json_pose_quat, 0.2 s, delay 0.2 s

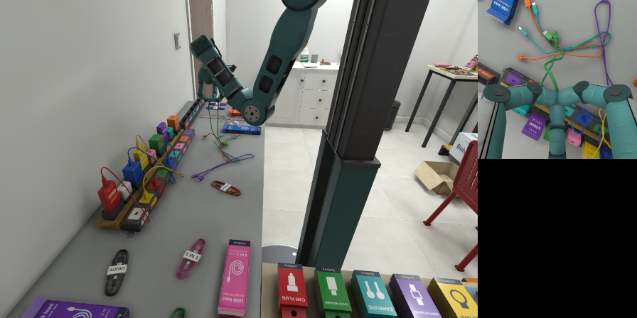R 347 -253 248, -3 -21 -98, 10 97 -21, 0, tips 0 -8 137, 8 4 137, -8 4 137. Base. Camera 210 721 580, 3 -85 -53, -100 -4 1
{"arm": {"position": [0.347, -0.253, 0.248], "rotation": [0.008, -0.052, -0.993, 0.104], "gripper": 0.000, "thumb": [0.000, -0.008, 0.137], "index": [0.008, 0.004, 0.137], "middle": [-0.008, 0.004, 0.137]}, "base": [0.000, 0.000, 0.000]}

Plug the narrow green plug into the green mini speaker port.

{"arm": {"position": [0.322, -0.291, 0.305], "rotation": [0.009, -0.052, -0.986, 0.159], "thumb": [0.000, 0.001, 0.130], "index": [-0.004, -0.002, 0.127], "middle": [0.004, -0.002, 0.127]}}
